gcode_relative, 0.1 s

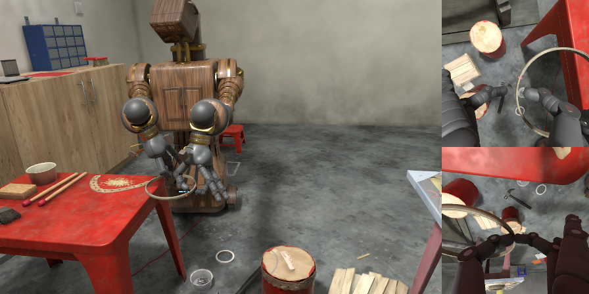R 701 56 552, -7 34 -94, -100 -8 5, 0, tips 0 -11 129, 23 89 140, 0 5 131, -23 77 145. L 813 141 544, 28 -18 -94, -41 -91 5, 24, tips 0 22 129, 23 -103 129, 0 -20 131, -23 -103 129. Camera 1620 316 980, -94 -9 -34, -8 100 -5

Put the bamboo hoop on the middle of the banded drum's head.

T1 G91 G1 X-1.3 Y-1.5 Z0.2 A0.0 B0.0 C-0.2 S0.0
T2 G91 G1 X-1.1 Y-1.8 Z0.2 A0.0 B0.0 C0.0 S23.8
